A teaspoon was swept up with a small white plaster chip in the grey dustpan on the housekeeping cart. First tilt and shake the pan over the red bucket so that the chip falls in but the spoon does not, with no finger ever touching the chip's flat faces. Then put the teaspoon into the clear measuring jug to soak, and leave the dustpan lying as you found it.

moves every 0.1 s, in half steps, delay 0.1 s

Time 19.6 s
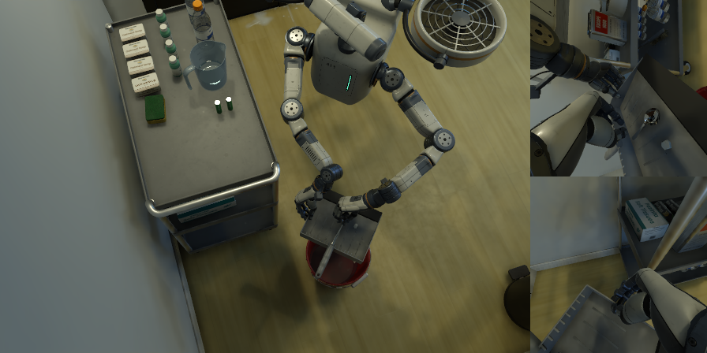C570 R535921368514580442408532522000t515538624i522552625m504552625r487550620l472551609e521870450 L566912362476580445591500459000t515463624i516444625m506456574r490460566l479461560e647872420

R500530500e498534500 L500532500e502534498
R500532500e498534500 L500534500e502536498
R500536500e498536500 L500536500e502536498
R500534500e498534500 L500534500e502536498
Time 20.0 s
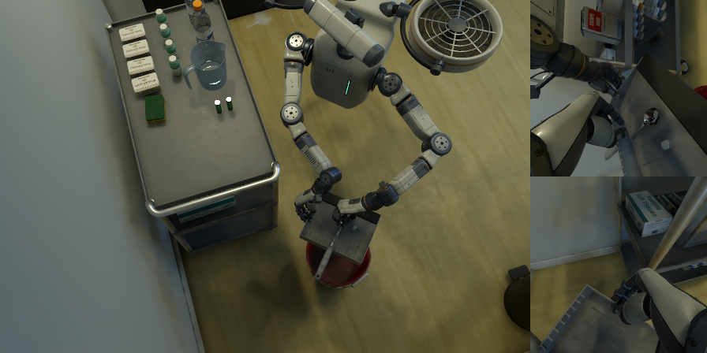C570 R535928368514580442408532522000t515538624i522552625m504552625r487550620l472551609e521878450 L566920362476580445591500459000t515463624i516444625m506456574r490460566l479461560e647880420

R500534500e498536500 L500536500e502536498
R500536500e498536500 L500538500e502538498
R500534500e498536500 L500534500e502536498
R500532500e498534500 L500534500e502536498
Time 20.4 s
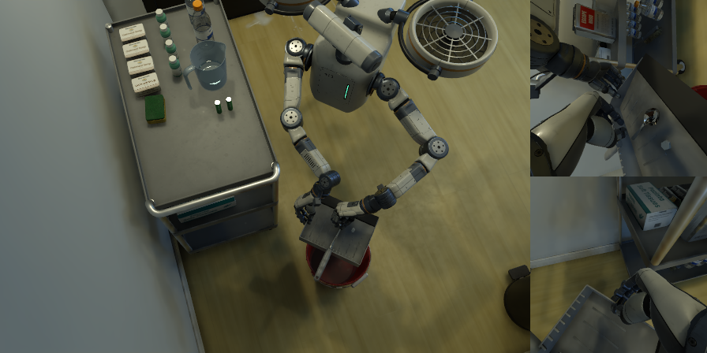C570 R535936368514580442408532522000t515538624i522552625m504552625r487550620l472551609e521886450 L566928362476580445591500459000t515463624i516444625m506456574r490460566l479461560e647888420

R500534500e498534500 L500536500e502536498
R500536500e498538500 L500538500e502538498
R500536500e498538500 L500538500e502538498
R500532500e498534500 L500532500e502536498
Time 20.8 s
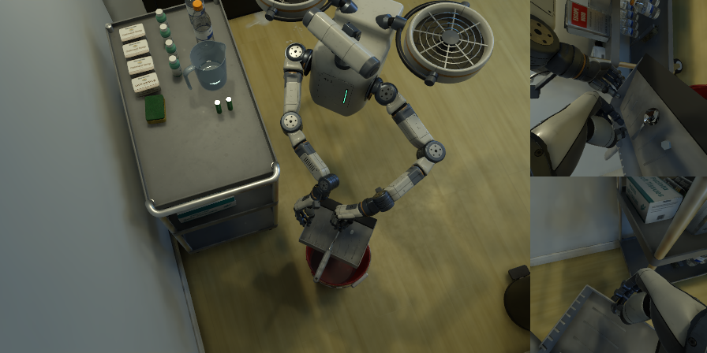C570 R535944368514580442408532522000t515538624i522552625m504552625r487550620l472551609e521894450 L566936362476580445591500459000t515463624i516444625m506456574r490460566l479461560e647896420

R500532500e498534500 L500532500e502536498
R500534500e498536500 L500536502e502536498
R500536500e498536500 L500538500e502536498
R500534500e498536500 L500534500e502536498
